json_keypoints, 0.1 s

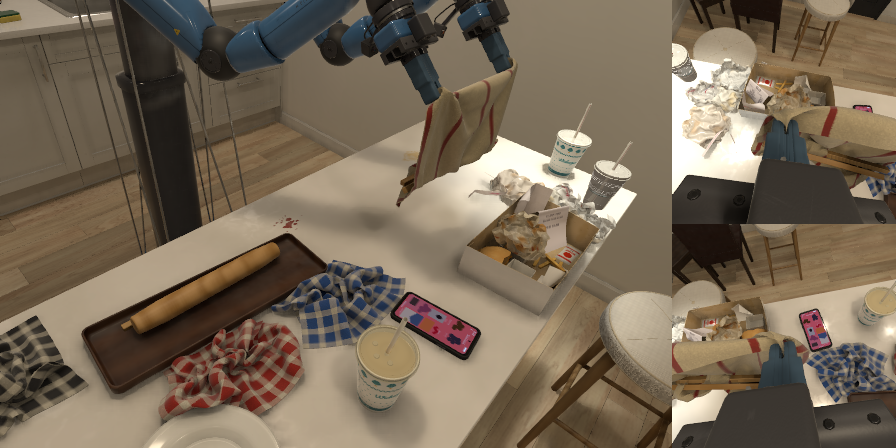R 711 68 1293, 72 0 -69, 0 -100 0, 3. L 714 327 1292, 72 -1 -70, -1 -100 0, 2. Base. Camera 1045 -562 1560, -49 61 -63, 73 68 9
{"right": {"points": [624.3, 68.5, 1376.8, 710.8, 79.7, 1293.5, 710.7, 56.8, 1293.5]}, "left": {"points": [627.5, 328.4, 1375.8, 713.6, 315.7, 1292.4, 713.9, 338.2, 1292.3]}, "base": [0.0, 0.0, 0.000]}

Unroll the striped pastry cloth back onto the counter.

{"right": {"points": [623.6, 66.7, 1374.2, 709.6, 76.3, 1290.4, 709.4, 56.2, 1290.4]}, "left": {"points": [626.8, 327.5, 1373.8, 712.5, 316.6, 1289.9, 712.6, 336.6, 1289.9]}}
